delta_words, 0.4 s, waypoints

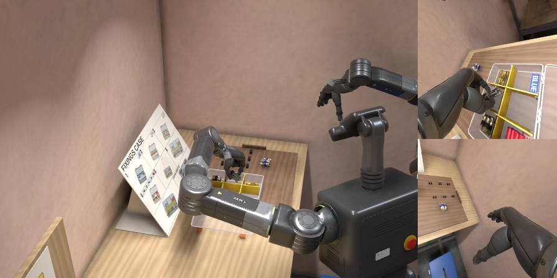R 430 946 1622, 0 100 0, -44 0 90, 96, tips 15 -12 123, 21 106 124, 4 106 125, -13 107 122, -28 104 102. L 85 1154 1519, 3 100 2, -84 4 -54, 12, tips 15 -28 124, 15 -65 125, 7 -45 62, -10 -42 56, -22 -42 51. Camera 1221, -1 55 84, 100 1 0

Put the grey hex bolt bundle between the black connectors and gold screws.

R right 0 L left 1 down 30 tipaway 0 close 12t501490498i502509497m500500500r500500500l500500500
